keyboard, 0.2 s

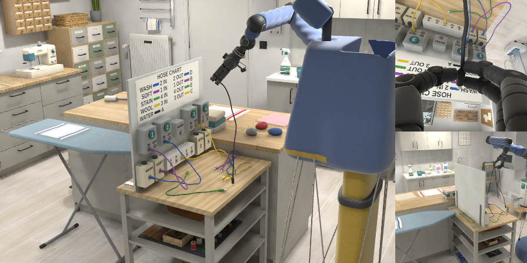R 78 554 2454, -60 77 20, -29 3 -96, 6, tips 0 -16 158, 15 11 161, -15 14 160. Base. Camera 1134, -1 32 95, 100 2 0

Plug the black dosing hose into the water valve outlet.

> a13 s26 e5 j1 x6
